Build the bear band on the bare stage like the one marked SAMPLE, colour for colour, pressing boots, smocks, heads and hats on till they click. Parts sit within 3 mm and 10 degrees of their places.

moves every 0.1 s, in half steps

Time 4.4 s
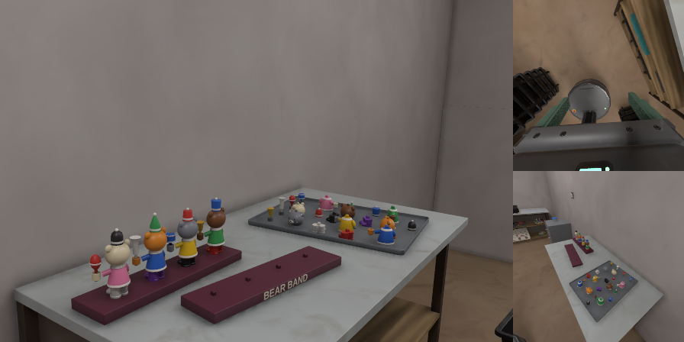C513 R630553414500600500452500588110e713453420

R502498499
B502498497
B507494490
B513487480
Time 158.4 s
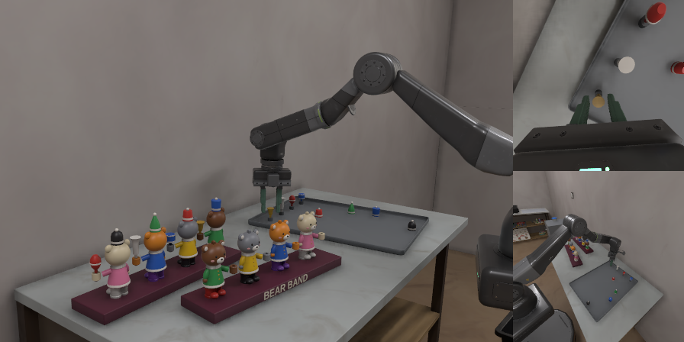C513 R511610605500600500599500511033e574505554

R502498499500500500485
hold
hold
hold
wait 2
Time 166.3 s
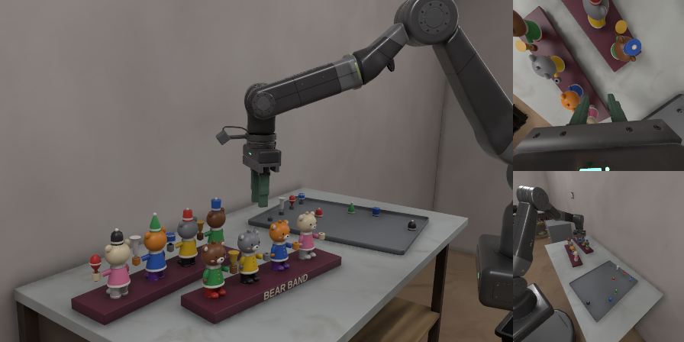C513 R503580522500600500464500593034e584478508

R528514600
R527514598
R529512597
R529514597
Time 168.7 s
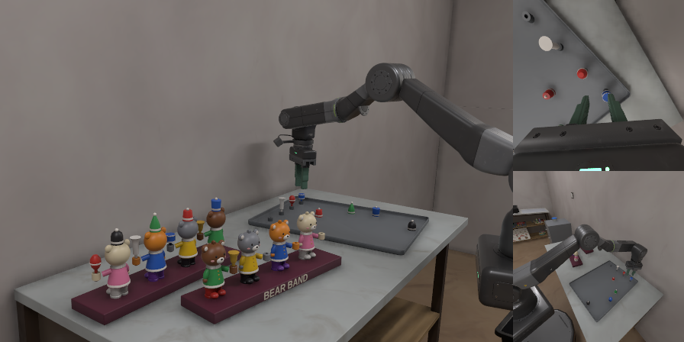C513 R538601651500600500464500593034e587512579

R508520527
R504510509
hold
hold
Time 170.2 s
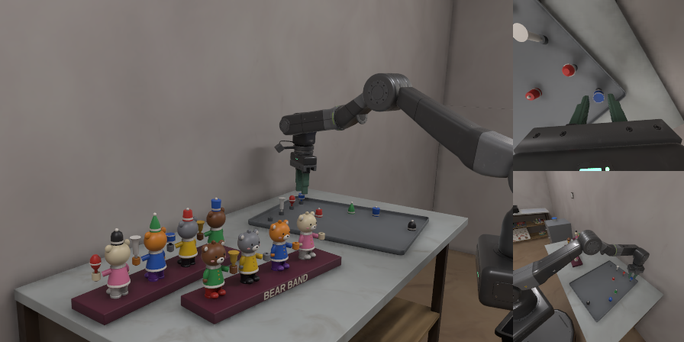C513 R538607655500600500464500593034e587517582

R502524499
R502518499
R501510497
hold
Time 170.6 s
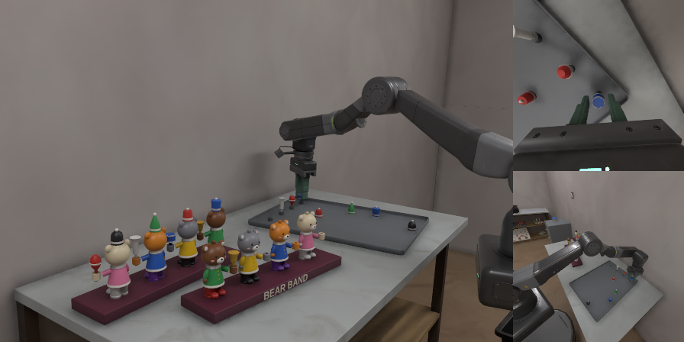C513 R538611655500600500464500593034e586519582

hold
R501498497500500500484
hold
hold
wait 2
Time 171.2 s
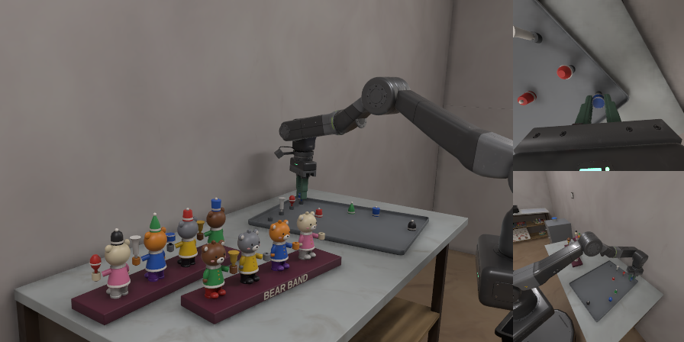C513 R538611655500600500464500593021e586520582

hold
R502498499500500500497
R502498499500500500497
R501498497500500500497
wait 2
R501476497
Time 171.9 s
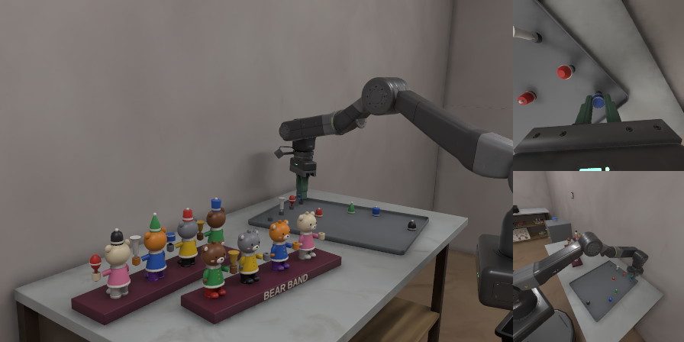C513 R538611655500600499464501593021e586520582

R501452493
R496436469
R489434441
R484442417
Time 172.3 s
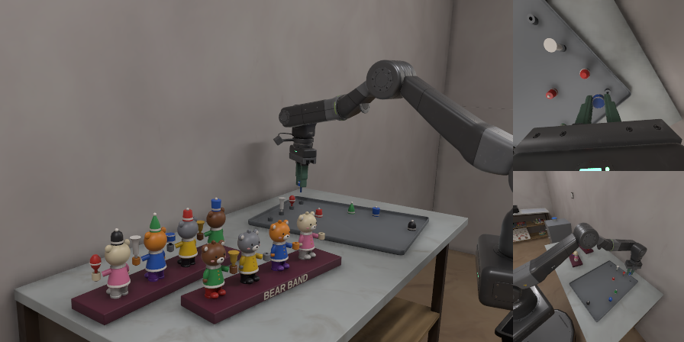C513 R537598646500600500464500593021e588509577

R483456404
R481466400
R483468400
R482468398
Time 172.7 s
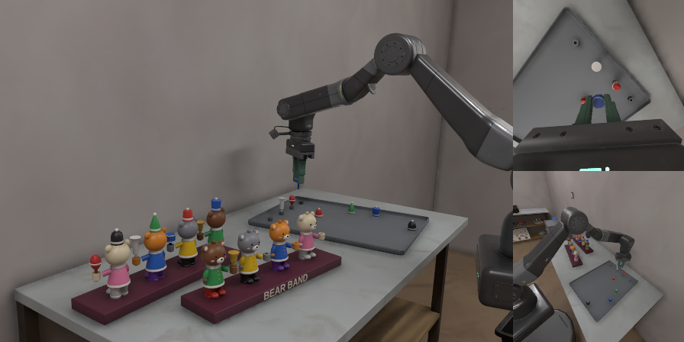C513 R533590624500600500464500593021e588493563

R482466398
R483468400
R481468400
R481468400
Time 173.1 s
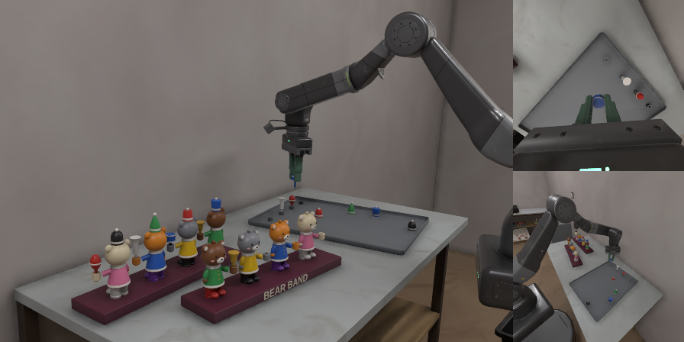C513 R528583602500600500464500593021e590483549

R483468400
R483468400
R482466398
R481468400
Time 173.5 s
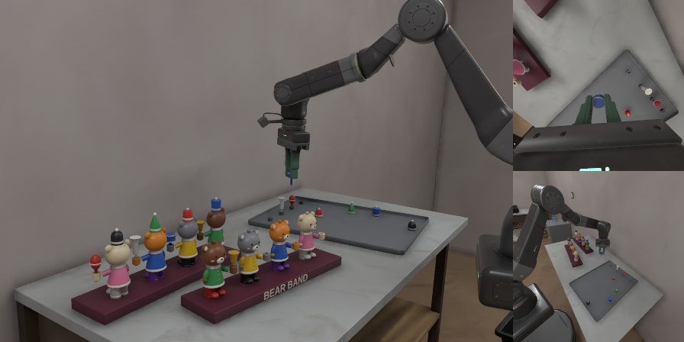C513 R524577579500600500464500593021e592475536

R483468400
R483468400
R483470400
R481472400
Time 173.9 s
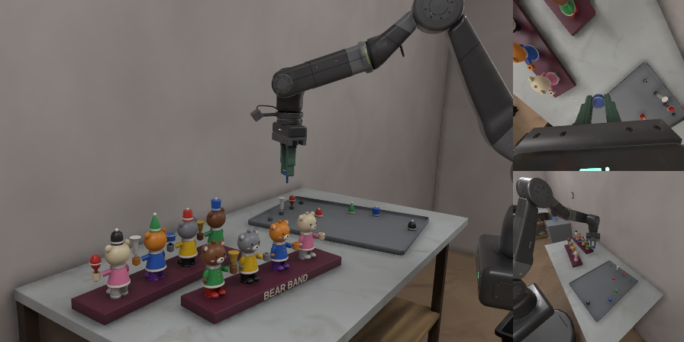C513 R520570557500600500464500593021e595470525

R483474400
R483476400
R483480400
R482484398
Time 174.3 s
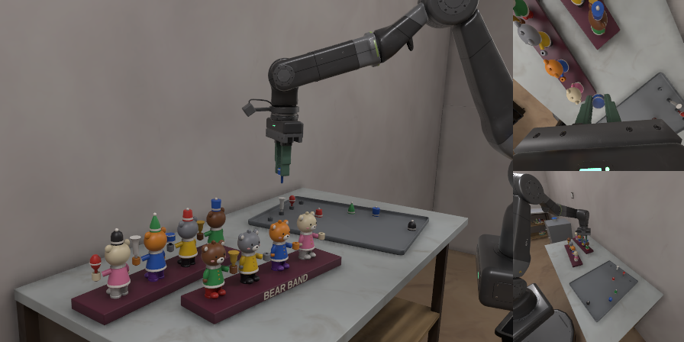C513 R515565535500600500464500593021e597468514

R482488398
R482496398
R482504398
R483516400
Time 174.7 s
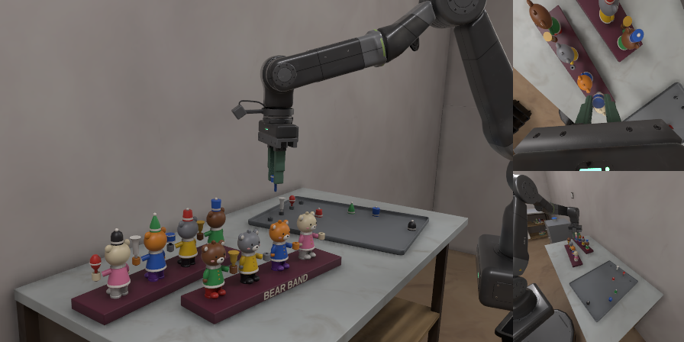C513 R511565511500600500464500593021e595469505

R483530404
R486550416
R489566430
R492578451
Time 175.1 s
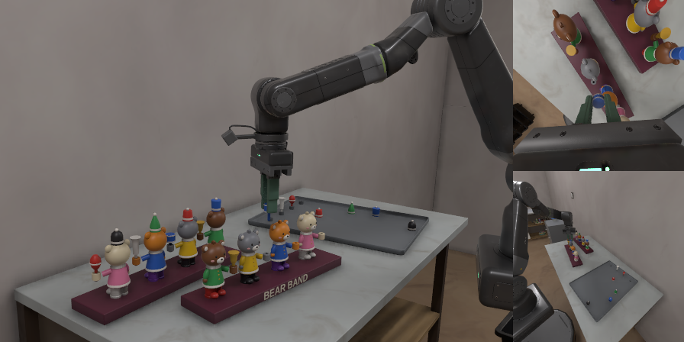C513 R507578494500600500464500593021e590474496

R495578471
R500560487
R503538496
R503518501
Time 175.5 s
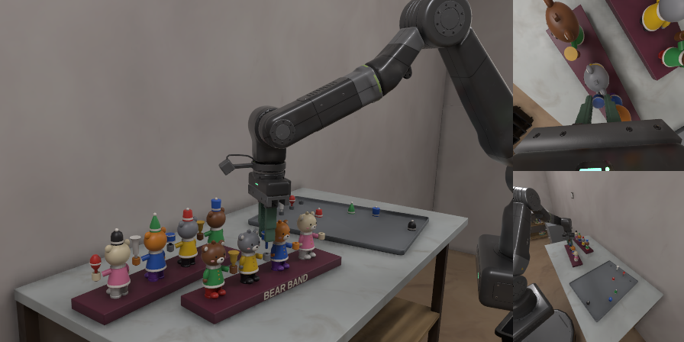C513 R507590491500600500464500593021e584480492

hold
hold
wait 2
R504498503
R504498505
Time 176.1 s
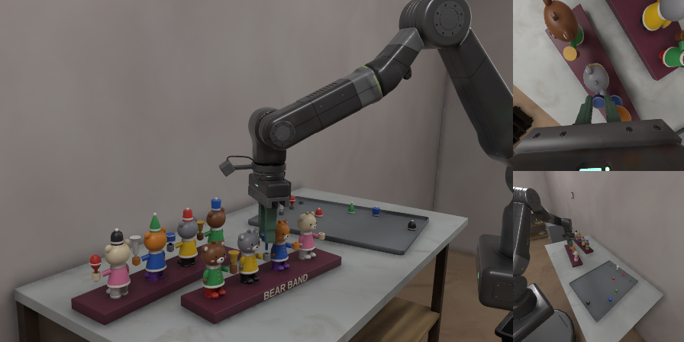C513 R507591491500600500464500593021e584480492

hold
hold
hold
R503504501
R503510501
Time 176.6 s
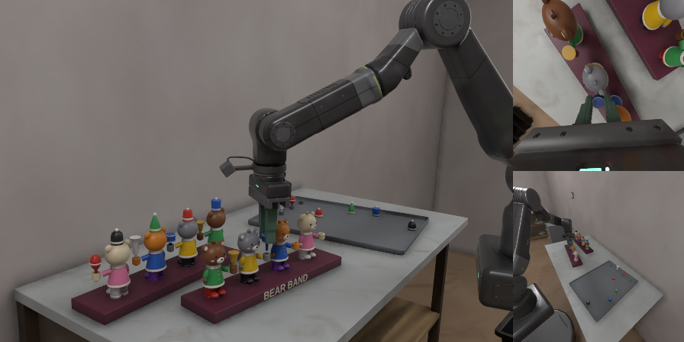C513 R507591491500600500464500593021e584480493

R503514501
R503516501
R501516502
R501512502
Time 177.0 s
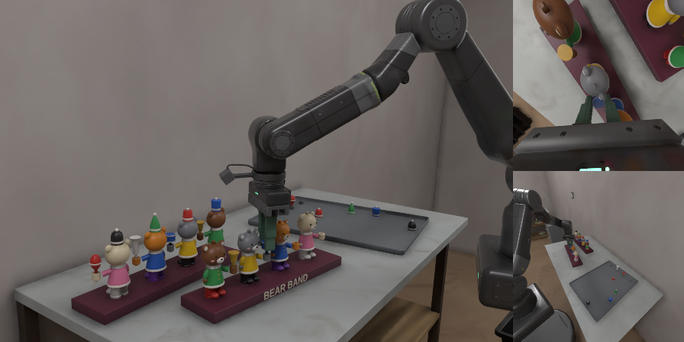C513 R507595491500600500464500593021e582482492

R503504501
R503500501
hold
hold
R503498501500500500510
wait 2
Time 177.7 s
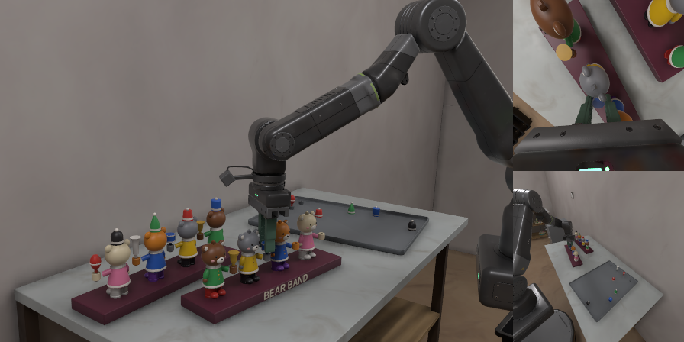C513 R507596491500600500464500593021e582482492

hold
hold
hold
hold
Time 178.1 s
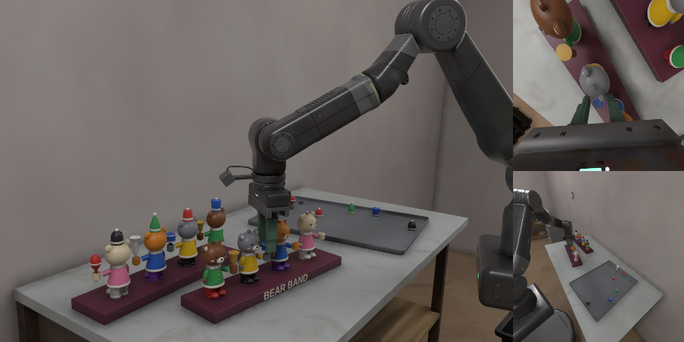C513 R507596491500600500464500593031e582482492

hold
R503476501
R503452505
R505428520
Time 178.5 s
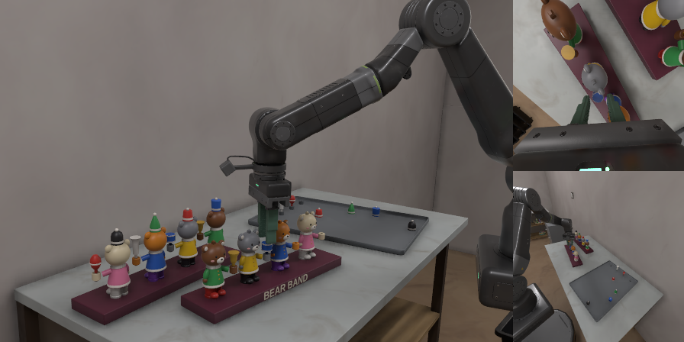C513 R507589492500600500464500593031e584480493

R506418539500500500503
R509428565
R510452586
R512474599
